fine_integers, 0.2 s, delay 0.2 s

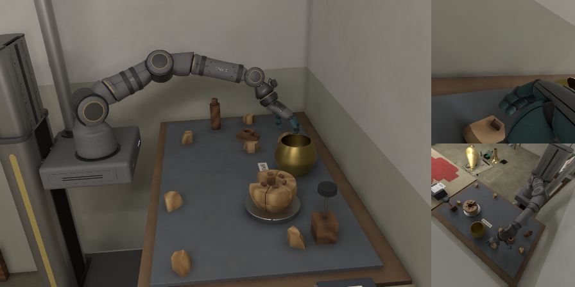R 705 43 68, 17 18 -97, 62 -78 -4, 55, tips 12 5 105, 18 73 105, 4 73 105. Base. Camera 419 -1230 694, 2 89 -46, 100 -6 -5
70454,4274,6830,-28399,-9834,-3400,5542,1250,500,10483,1800,7287,10540,361,7317,10529,0,0,0

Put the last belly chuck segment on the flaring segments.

70428,4134,4920,-28412,-9828,-3256,5588,1256,434,10481,1796,7307,10539,367,7366,10525,0,-3,0
